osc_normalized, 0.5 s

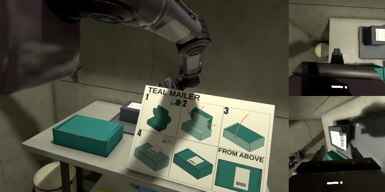R 649 -173 137, 0 80 -60, -1 -60 -80, 76. L 533 199 203, 49 -3 -87, -6 -100 0, 0. Base. Camera -233 -390 454, 91 28 -32, 31 -95 7

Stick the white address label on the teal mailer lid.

[0.001, -0.002, -0.035, 0.004, -0.005, 0.007, -0.38, 0.000, 0.000, 0.000, 0.000, 0.000, 0.000, 1.00, 0.000, 0.000, 0.000]
